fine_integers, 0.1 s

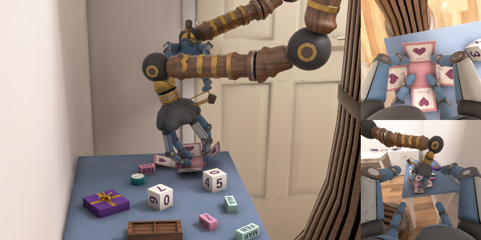R 463 -166 1031, 6 98 -21, 70 -19 -69, 140, tips 0 -80 179, 80 0 179, 0 80 179, -80 0 179. L 448 93 845, -38 3 -92, -58 77 27, 61, tips 0 49 179, 48 -7 178, 2 -32 174, -33 2 174. Base. Camera 523 1665 1472, -2 -95 -31, -100 2 0
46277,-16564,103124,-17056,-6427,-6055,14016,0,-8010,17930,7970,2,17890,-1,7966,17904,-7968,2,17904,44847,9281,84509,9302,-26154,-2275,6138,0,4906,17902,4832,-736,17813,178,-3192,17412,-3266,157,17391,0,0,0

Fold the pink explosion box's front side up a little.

46358,-16566,103080,-17054,-6424,-6050,14047,0,-7997,17932,8016,2,17882,0,8017,17883,-8019,2,17883,44654,9298,84308,9509,-26697,-2024,6217,0,4506,17802,4332,-336,17713,-22,-4091,17712,-4166,-43,17691,1,-2,1
